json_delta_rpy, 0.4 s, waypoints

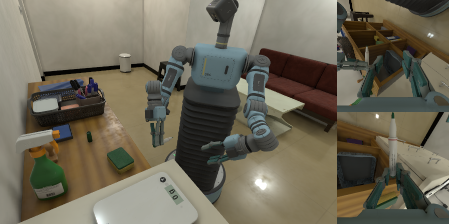R 497 -211 851, 49 23 -84, 38 81 45, 15. L 486 15 833, -23 -69 -68, 27 63 -73, 50. Camera 1075 -71 1349, -85 -15 -51, -22 97 8

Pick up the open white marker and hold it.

{"right": {"position": {"x": -29.1, "y": 72.2, "z": -28.9}, "rotation": {"roll": 6.0, "pitch": -4.2, "yaw": 5.2}, "grip": 0.07}, "left": {"position": {"x": -35.8, "y": -63.0, "z": -6.2}, "rotation": {"roll": -17.1, "pitch": -0.6, "yaw": -5.2}}}
